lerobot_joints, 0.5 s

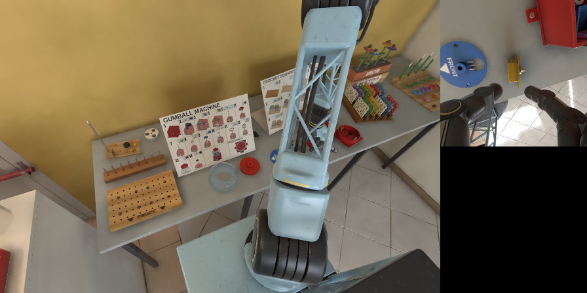R joints 32 40 -19 120 22 20 43, 420 -439 91, -3 -9 -100, -34 -93 10, 33, tips 0 -29 176, 30 125 157, 0 27 178, -30 122 159. Torso joints 626. Base. Camera 10 176 920, 56 -23 -80, -38 -93 0
{"j1.pos": 32.1, "j2.pos": 40.3, "j3.pos": -19.4, "j4.pos": 120.0, "j5.pos": 22.1, "j6.pos": 20.0, "j7.pos": 42.5, "grip.pos": 22, "thumb_x.pos": 0.0, "thumb_y.pos": -29.3, "thumb_z.pos": 175.7, "index_x.pos": 30.3, "index_y.pos": 124.8, "index_z.pos": 157.0, "middle_x.pos": 0.0, "middle_y.pos": 27.2, "middle_z.pos": 177.6, "ring_x.pos": -30.3, "ring_y.pos": 122.2, "ring_z.pos": 159.3, "t1.pos": 626.3, "forward.pos": 0.0, "left.pos": 0.0, "turn_left.pos": 0.0}

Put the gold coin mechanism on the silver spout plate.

{"j1.pos": 33.4, "j2.pos": 42.0, "j3.pos": -18.1, "j4.pos": 119.5, "j5.pos": 22.4, "j6.pos": 18.5, "j7.pos": 41.5, "grip.pos": 22, "thumb_x.pos": 0.0, "thumb_y.pos": -29.6, "thumb_z.pos": 175.6, "index_x.pos": 30.3, "index_y.pos": 124.8, "index_z.pos": 157.1, "middle_x.pos": 0.0, "middle_y.pos": 27.6, "middle_z.pos": 177.7, "ring_x.pos": -30.3, "ring_y.pos": 124.8, "ring_z.pos": 156.8, "t1.pos": 626.2, "forward.pos": 0.0, "left.pos": 0.0, "turn_left.pos": 0.0}
